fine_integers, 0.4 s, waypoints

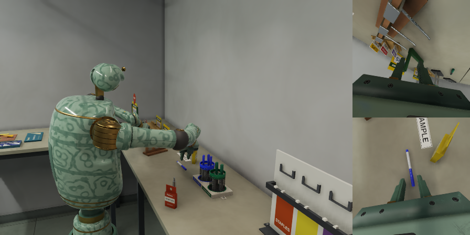R 542 122 924, 1 48 -88, 100 3 3, 31. L 419 522 957, 53 48 -69, -74 66 -12, 33. Base. Camera -71 -1351 1540, 34 91 -23, 94 -35 1
54198,12196,92400,-19089,-19928,-5185,3085,41863,52213,95657,-10228,21224,2793,3312,0,0,0

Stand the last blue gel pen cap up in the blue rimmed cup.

54214,12386,91030,-19082,-19397,-5097,3085,38362,66650,94077,-13271,20393,4439,3312,1,0,-1
